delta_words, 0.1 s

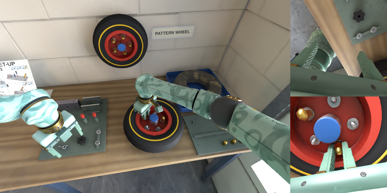R 2 573 406, 0 100 0, -61 0 -79, 17. L -276 489 225, 0 100 0, 51 0 86, 87. Base. Head -9 47. Camera 676, 0 73 68, 100 0 0

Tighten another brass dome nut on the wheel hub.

R right 0 cw 17 close 6 L right 0 B500500500 E499500
